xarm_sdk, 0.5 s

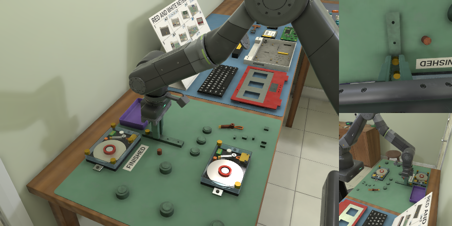R 661 -47 24, 0 0 -100, -3 100 0, 13. Base. Camera 320 574 616, 35 -73 -59, -91 -42 -2
arm.set_servo_cartesian([660.8, -46.5, 24.2, 179.9, 0.2, -178.3])
arm.set_gripper_position(102)
base.move(0.0, 0.0, 0.0)

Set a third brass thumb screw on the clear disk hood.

arm.set_servo_cartesian([654.8, -46.3, 56.1, 180.0, -0.3, -170.3])
arm.set_gripper_position(2)
base.move(-0.2, 0.1, 0.0)
